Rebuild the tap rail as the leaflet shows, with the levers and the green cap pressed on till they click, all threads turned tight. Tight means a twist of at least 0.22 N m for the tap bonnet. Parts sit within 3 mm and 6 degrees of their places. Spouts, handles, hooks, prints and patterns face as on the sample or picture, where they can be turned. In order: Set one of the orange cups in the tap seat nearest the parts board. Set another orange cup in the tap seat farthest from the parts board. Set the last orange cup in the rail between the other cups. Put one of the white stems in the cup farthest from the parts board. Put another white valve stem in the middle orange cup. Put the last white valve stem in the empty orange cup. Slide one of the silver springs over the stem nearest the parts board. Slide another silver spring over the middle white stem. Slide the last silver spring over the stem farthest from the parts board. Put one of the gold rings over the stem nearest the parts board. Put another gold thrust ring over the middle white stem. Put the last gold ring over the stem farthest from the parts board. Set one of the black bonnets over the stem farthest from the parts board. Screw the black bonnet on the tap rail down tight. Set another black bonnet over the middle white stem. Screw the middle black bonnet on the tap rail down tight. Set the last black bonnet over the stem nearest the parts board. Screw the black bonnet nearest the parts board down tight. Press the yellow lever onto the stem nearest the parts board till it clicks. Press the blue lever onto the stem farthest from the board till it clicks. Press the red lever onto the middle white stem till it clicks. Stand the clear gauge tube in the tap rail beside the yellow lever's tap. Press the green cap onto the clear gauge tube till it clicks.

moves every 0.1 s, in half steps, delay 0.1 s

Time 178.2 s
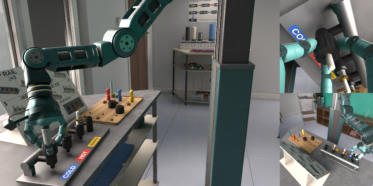C517 R430586408498598520483480596036t500475652i523513651m477513652e484518449

R496498505499612503500
R496498505501612502500
R496498505499604503500
R497498504499564503500
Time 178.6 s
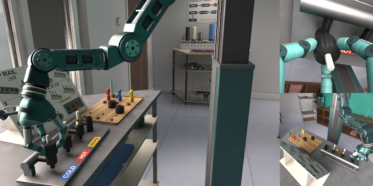C517 R429586408513598515558480579036t500475652i523513651m477514652e487521450

hold
hold
hold
R499498503501500502500t500508497i490494496m511493496
